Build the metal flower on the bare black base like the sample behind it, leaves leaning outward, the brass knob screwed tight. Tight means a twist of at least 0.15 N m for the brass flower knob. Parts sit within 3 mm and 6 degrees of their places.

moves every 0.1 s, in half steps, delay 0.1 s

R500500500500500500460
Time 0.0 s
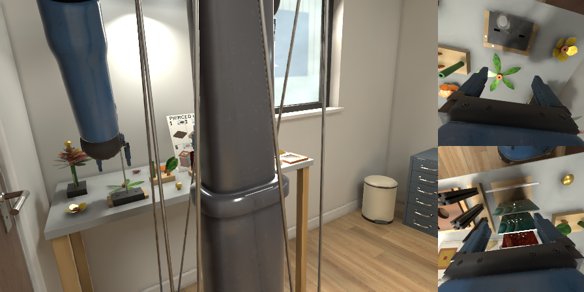C513 R482571513500600500414500448094e518535445 L393571478500600500414500448094e422530405

R501494498502496501460 L504490501504500501500
R501484496508492501460 L508472503511500506500
R502470488516482503500 L513452504517500512500
R503456478525470506460 L520432509526500517500
R504444468532460511460 L526416511534500519500
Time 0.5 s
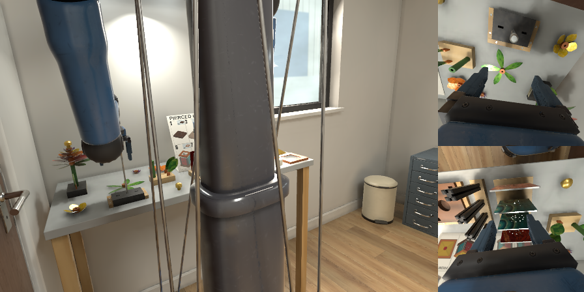C513 R482566511498600509420503439058e519536442 L395563479493599510414500448094e424531402

R504438463534454513467 L528406509539500523500
R502440467531458514500 L525410508535500520500
R501446473525466514500 L520426509529500516500
R499460483518476510500 L514450509520500511500
R497474491511486506500 L508470507510500508500
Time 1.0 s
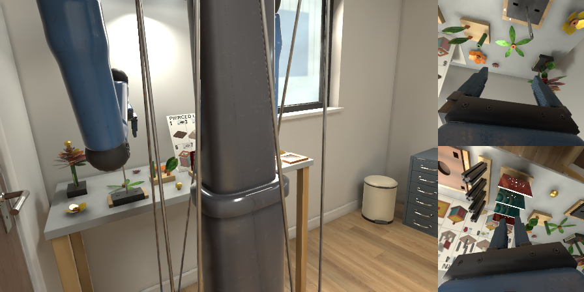C513 R483550502478592532446516417018e529538426 L402540481476588540414500448094e430534395

R497486495505492504500 L503484503505500504500
hold
hold
R501500498 L500500500
R501494498 L500494500
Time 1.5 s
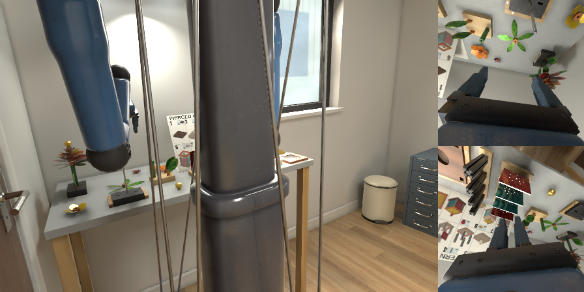C513 R483547502474590534450517415018e530538423 L403537482474586543414500448094e431535394

R500480500e499482502 L500480500e499482502
R499466502e500464500 L500466500e500464500
R500464500e501458496 L500464500e501458498
R501474498e501468496 L501474498e501470498
R501486498e501486498 L501486498e500486500
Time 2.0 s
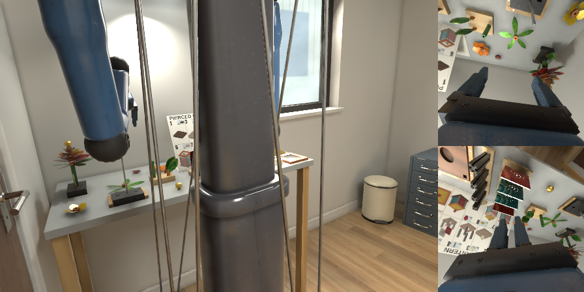C513 R483540502474590534450517415018e530532423 L403530482474586543414500448094e431528394

hold
hold
hold
hold
B500500501
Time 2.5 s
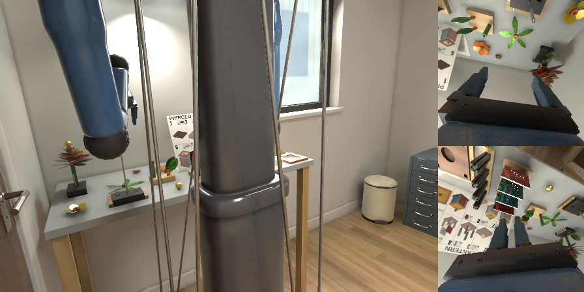C513 R483540502474590534450517415018e530530423 L403529482474587543414500448094e431527394

B503496508
B507489521
B513482536
B518476548
B522471558
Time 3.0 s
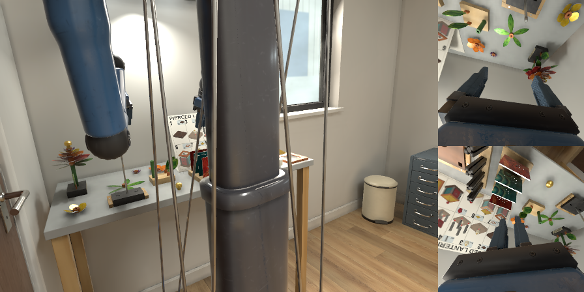C513 R476539505471590532457518411018e530530430 L397529479471586541419500441094e433527395

B524467566
B525466570
B525466570
B524468566
B522471560
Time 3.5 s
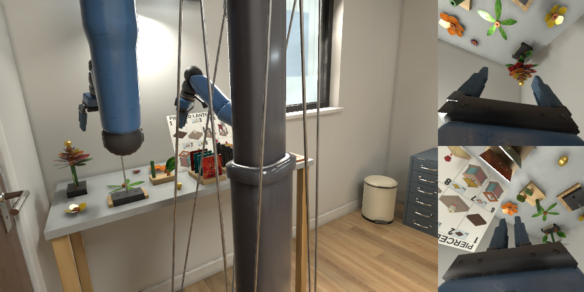C513 R451540520464590523481517403018e523530459 L383529475461587532437500423094e438527401

B519476551
B514482540
B508488526
B503495511
hold
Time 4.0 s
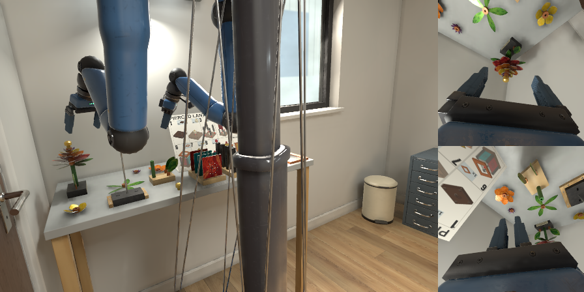C513 R434540525461591517497517402018e514530477 L373529469457587525450500414094e440527405

hold
hold
hold
hold
hold
